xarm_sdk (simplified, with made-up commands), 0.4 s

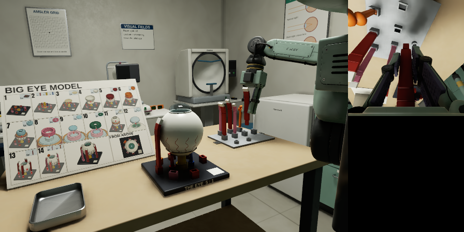R 688 -89 127, -10 24 -97, -90 -43 -1, 21. Base. Camera -59 412 282, 95 -25 -20, -26 -96 -4
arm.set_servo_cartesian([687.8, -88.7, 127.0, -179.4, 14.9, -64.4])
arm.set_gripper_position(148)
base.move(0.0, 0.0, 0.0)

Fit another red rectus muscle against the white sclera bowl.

arm.set_servo_cartesian([627.4, -46.8, 131.8, -179.7, 14.8, -24.1])
arm.set_gripper_position(94)
